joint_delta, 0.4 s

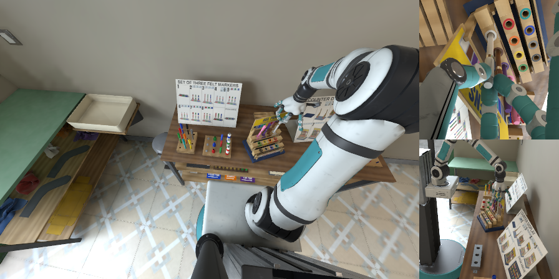R joints 19 17 109 3 52 -147, 536 -150 245, 4 3 -100, -59 80 0, 7, tips 0 -10 146, 95 -31 143, 6 9 146, -8 11 146, -89 -29 145. Torso joints 693. Base. Camera 10 193 844, 51 5 -86, 10 -99 0

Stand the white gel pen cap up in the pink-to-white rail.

R500508505501486500493t500509494i505499497m493494495r506494495l500500500
